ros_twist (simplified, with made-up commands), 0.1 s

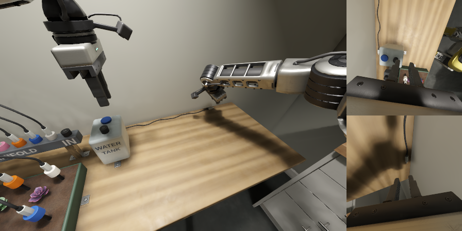R 650 -218 107, 47 -40 -79, 84 48 27, 24. L 382 172 282, 1 -1 -100, -96 -26 0, 24. Base. Head 0 40. Camera 125 0 440, 77 0 -64, 0 -100 0

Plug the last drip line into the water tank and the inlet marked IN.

right_twist: {linear: {x: 0.095, y: -0.016, z: -0.098}, angular: {x: -0.15, y: -0.07, z: 0.16}}
right_gripper: {position: 0.024}
left_twist: {linear: {x: 0.000, y: 0.000, z: 0.000}, angular: {x: 0.00, y: 0.00, z: 0.00}}
left_gripper: {position: 0.025}
cmd_vel: {linear: {x: 0.000, y: 0.000}, angular: {z: 0.00}}
head: {pan: 0.00, tilt: 0.00}
